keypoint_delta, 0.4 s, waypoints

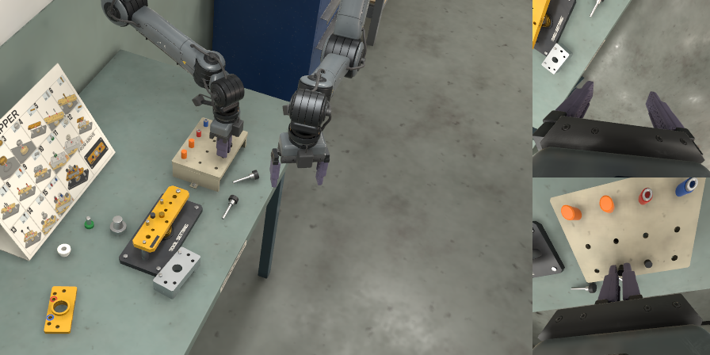R 0 1376 1433, 0 100 0, 36 0 93, 11. L 168 1168 1139, 0 100 0, 99 0 15, 94. Base. Camera 1461, 6 72 70, 100 -8 0

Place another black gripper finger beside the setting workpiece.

R493450487504501510497501489 L500500500 B500500500
